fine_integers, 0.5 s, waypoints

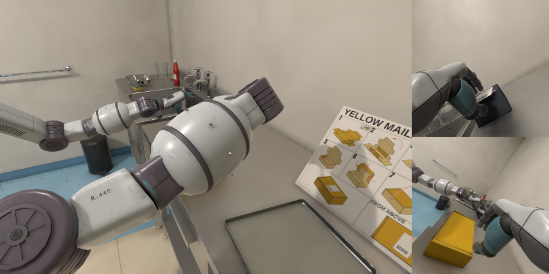R 883 -153 204, 5 40 -91, 13 90 41, 43, tips 21 26 153, 30 90 154, 6 90 154. L 994 378 84, 76 10 -64, -64 -7 -77, 40, tips 21 -27 153, 30 -88 154, 6 -89 154. Base. Camera 579 -737 523, 36 81 -46, 91 -41 -2
88252,-15279,20363,2168,30409,6481,4342,2136,2620,15304,2999,9006,15448,576,8998,15449,99359,37774,8366,-17759,15841,-7240,4032,2146,-2749,15307,2977,-8775,15409,607,-8866,15450,0,0,0

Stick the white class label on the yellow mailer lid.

88203,-15268,20343,2167,30409,6488,4335,2156,2572,15333,2998,8980,15480,576,9024,15387,99515,37792,8290,-17756,15828,-7233,3740,2146,-3048,15307,2977,-8675,15409,607,-8566,15450,-22,-11,-1
